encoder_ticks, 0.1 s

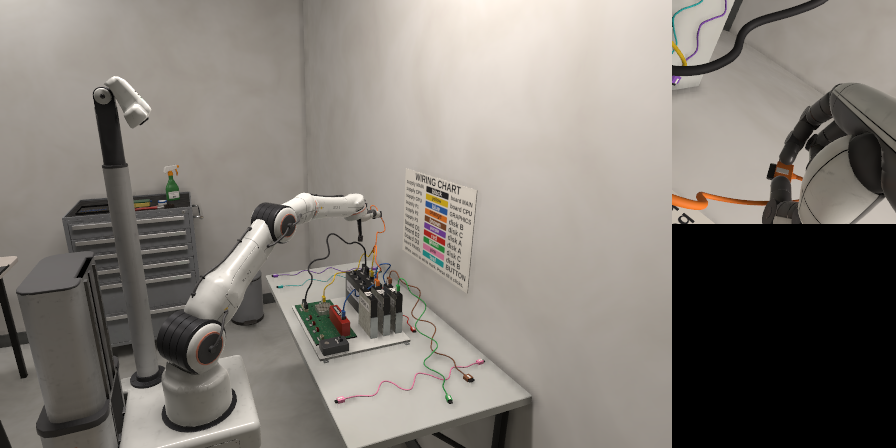R joints -36 49 53 -97 -27 13, 807 621 346, 91 36 -21, -40 90 -20, 6, tips 25 47 154, 27 85 157, 9 64 89, -15 61 79, -31 59 72. Torso joints 485. Base. Camera 81 -885 814, 33 90 -29, 94 -35 -1
1638,2603,2653,944,1744,2195,6,25,47,154,27,85,157,9,64,89,-15,61,79,-31,59,72,485,0,0,2048

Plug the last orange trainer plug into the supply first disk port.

1662,2564,2738,1092,1713,2066,0,27,66,145,29,65,147,9,64,89,-14,61,79,-30,59,72,485,0,0,2048
